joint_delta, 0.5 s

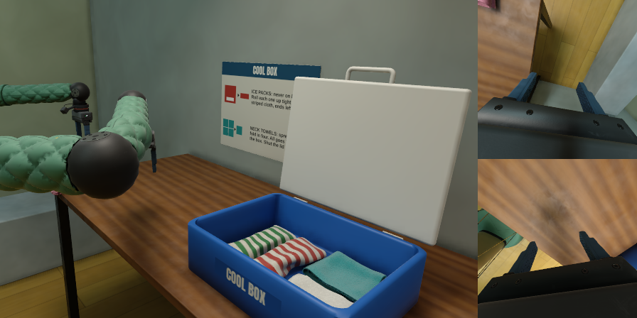R joints 115 76 -103 130 -82 93 5, 567 -379 173, 5 -2 -100, 76 -65 5, 83. L joints 97 57 -89 110 95 -95 49, 730 300 147, 0 0 -100, 7 100 0, 79. Torso joints 527. Camera -76 -1317 525, 74 61 -27, 64 -77 3

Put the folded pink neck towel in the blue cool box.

R484381509547496449539500 L500500500501499500501500
